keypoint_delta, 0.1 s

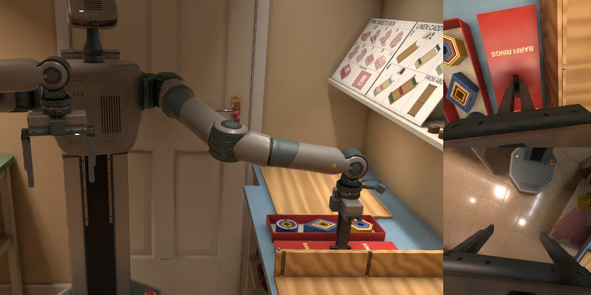R -375 420 1044, 0 100 0, 95 0 32, 128. L 365 654 1165, 0 100 0, 6 0 -100, 14. Base. Camera 694, 1 30 95, 100 -4 0

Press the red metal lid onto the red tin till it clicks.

R499500500501500500501500500 L499464501500501513502501486 B500500500
